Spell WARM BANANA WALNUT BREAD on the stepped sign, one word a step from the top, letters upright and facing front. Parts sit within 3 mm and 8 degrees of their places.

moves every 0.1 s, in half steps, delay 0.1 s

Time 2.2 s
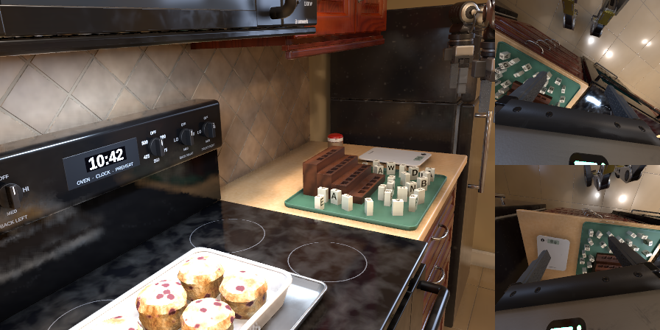C517 R656548566500600500474500403110e726511574 L633551479500600500474500403110e613506411

hold
B499500494
B496500479
R503500501 B492500461
B489500448
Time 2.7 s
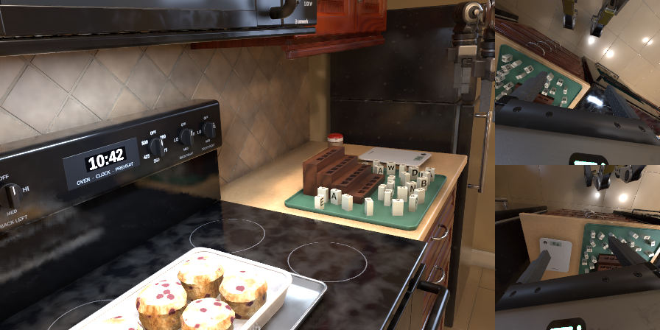C517 R664548568500600501468501405110e734511572 L636551483500600500468500405110e612506415

B488501444
L501500502 B490501449
B493500463
B497500483
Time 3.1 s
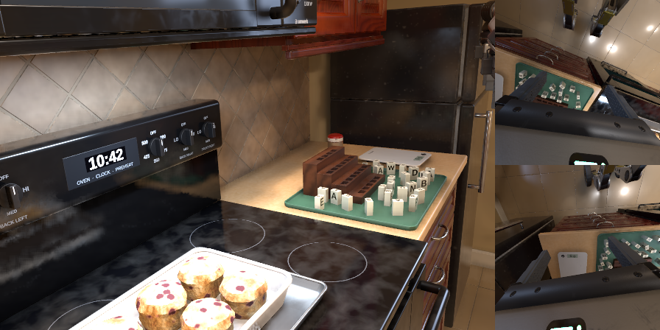C517 R685548571500600500455500411110e754512564 L645551491500600500455500411110e611506428

L497500499 B499500503
B500500518
R497500499 B500500530
R497500499 B500500541
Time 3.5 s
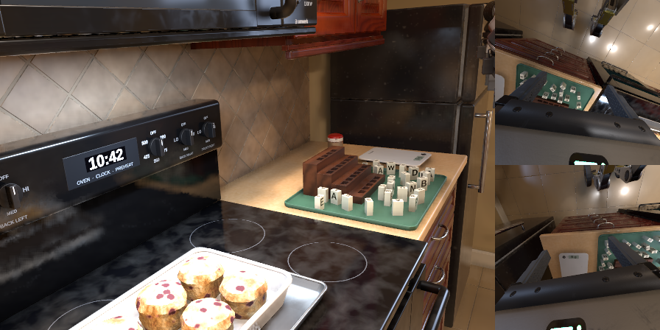C517 R681548570500600500458500409110e750511566 L643550488500600500458500409110e612506423

L499500498 B500500551
B500500560
B500500567
B500500573
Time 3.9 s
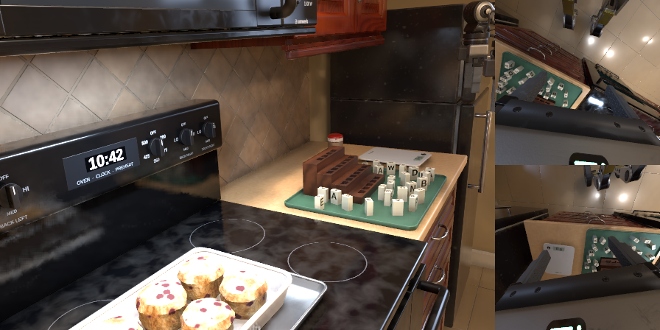C517 R661548564500600500475501403110e730511572 L639550477500600500475500403110e619506408

R498500501 B500500577
B500500578
R499500498 B500500578
B500500575
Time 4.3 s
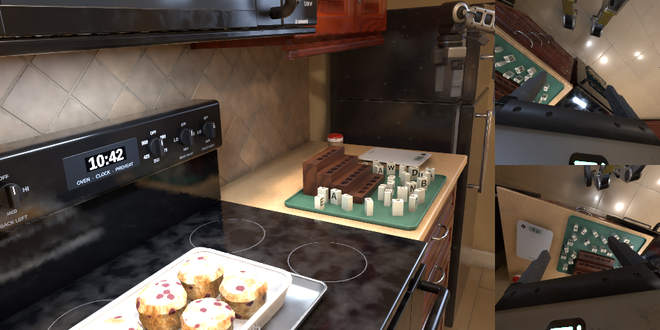C517 R637548551500600501497501400110e703511574 L636551461500600500498500400110e633506389

B500500570
B500500563
R501500502 B500500555
B500500545
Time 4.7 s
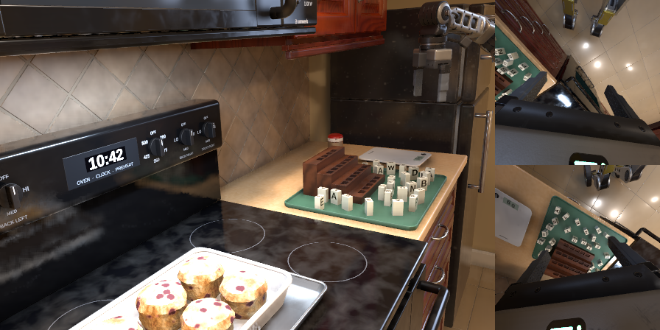C517 R621548536500600501517501401110e680511572 L636551447500600500517500401110e647506377

B500500534
R501500502 B500500522
B500500510
R501500502 L499500503
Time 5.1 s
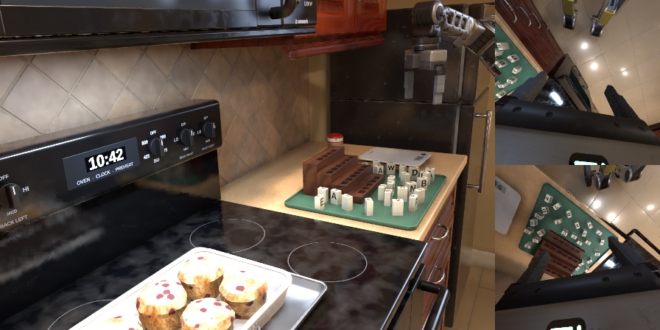C517 R615548529500600501524501403110e672511570 L637550442500600500524500403110e653506373

R501500502
hold
hold
hold
hold
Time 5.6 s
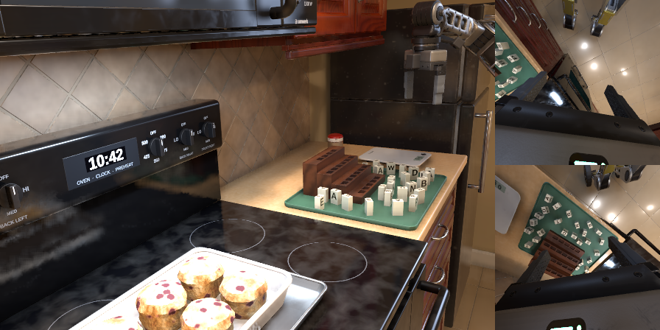C517 R615548530500600500524501403110e672511570 L637551443500600500524500403110e653506373

R498502504498502501500
R496504509496508500500
R493506516492514502500
R489512520489520501500
R484516525487524501500
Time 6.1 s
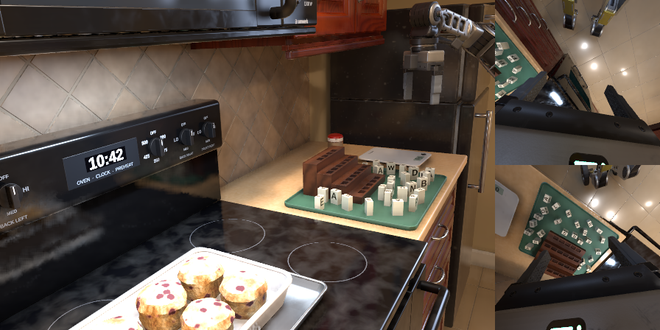C517 R614549532499600496517497401110e673515572 L637551442500600500524500403110e653506373

R480522530484530500500
R477528532481534499500
R474536531480536497500e492558523
R469544527478536494500e485566522
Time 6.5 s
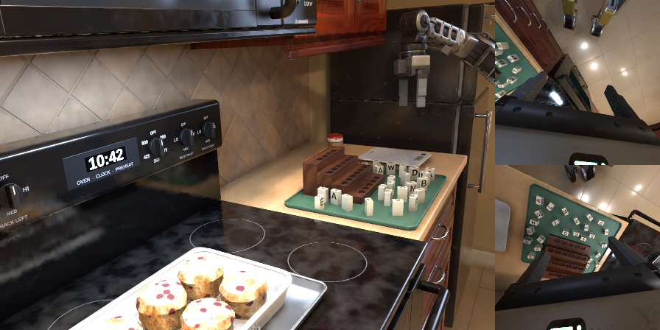C517 R610554539497599484494484402110e673525577 L637550443500600500524500403110e653506373

R463552521479536491500e478568517
R461558513480538489500e470570512
R457562501480536486500e466570508
R453566490482534485500e453564502
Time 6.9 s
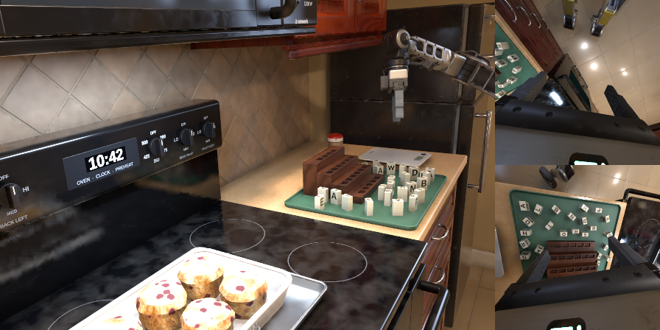C517 R602566542497595469466470411110e667540580 L637550443500600500524500403110e653506373

R449568479487530482500e446560494
R446564466492528482500e437552486
R446562457495526480500e433544479 Le501498502
R446556450501522481500e428532474
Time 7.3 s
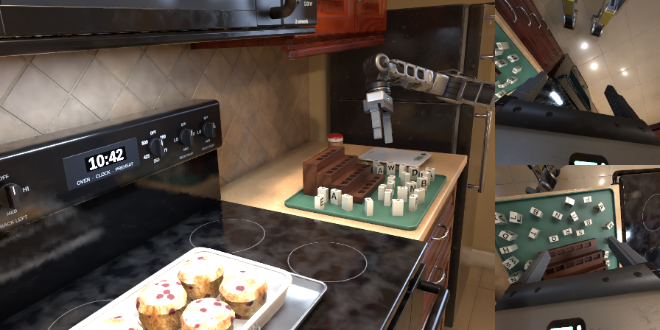C517 R591580537502592460443469424110e654552577 L637550443500600500524500403110e653506373

R445546444507520484500e426522466
R447540443513518486500e428510463
R450530445516518488500e434496461
R453520451518516492500e438486459
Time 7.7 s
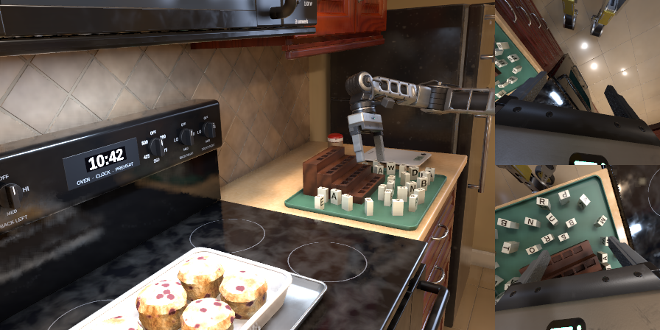C517 R579589525508593465429481432110e638554569 L637550443500600500524500403110e653506373

R455512457523516496500e441480457
R456506463525516500500e448474458 Le500500500
R460500470524514502500e458470459
R465494479523512503500e465468462
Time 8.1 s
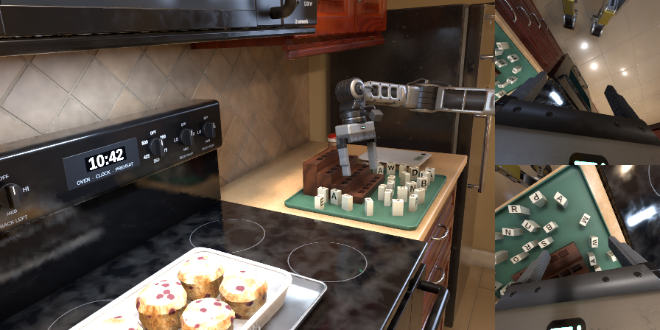C517 R570592516507598480421494439110e627549560 L637551442500600500524500403110e653506373

R468490484522512506500e472472467
R472488488518512508500e477472472
R477488492516510507500e485474478
R482490496512508505500e486480480
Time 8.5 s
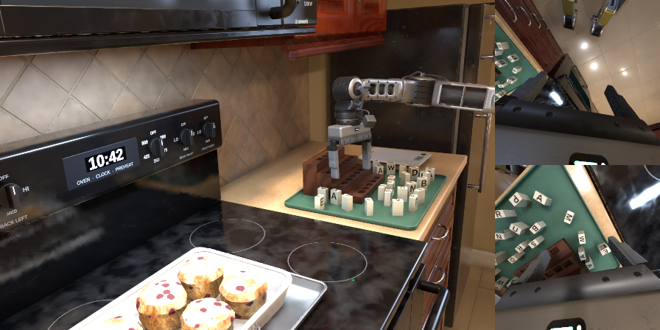C517 R563590513502600495416499446110e622543553 L637551443500600500524500403110e653506373

R487492498509504504500e493488488
Re497494495
hold
hold
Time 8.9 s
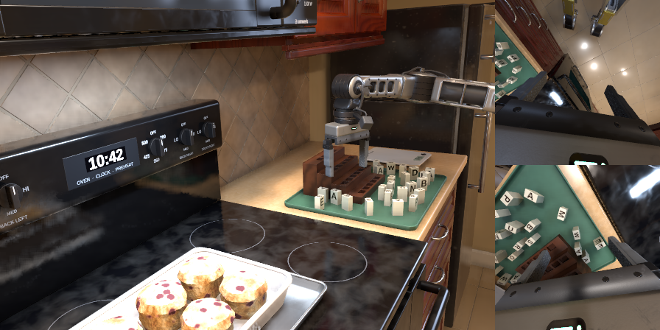C517 R561588513500600500415500448110e621541552 L637551442500600500524500403110e653506373

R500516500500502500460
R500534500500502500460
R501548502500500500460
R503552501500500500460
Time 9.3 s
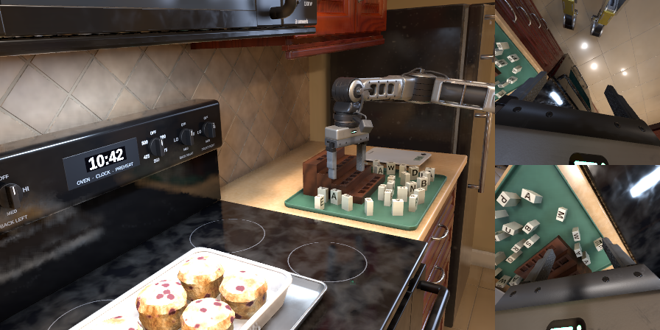C517 R561593513500600500414500449070e621543552 L637550443500600500524500403110e653506373

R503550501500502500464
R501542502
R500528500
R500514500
